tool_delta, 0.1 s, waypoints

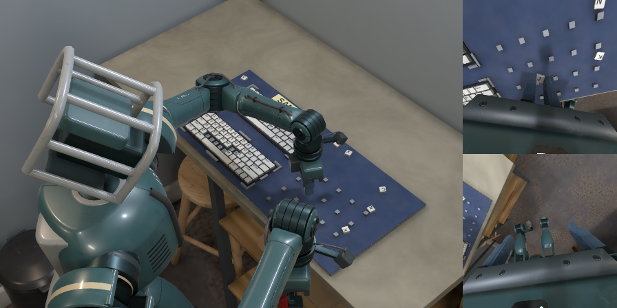R 36 1107 699, 0 100 0, -5 0 -100, 110. L 94 1334 1143, 0 100 0, 15 0 -99, 15. Base. Camera 1395, -5 72 69, 100 7 0

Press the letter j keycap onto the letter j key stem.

R500500500500500500500 L460447500500500486496 B500500500
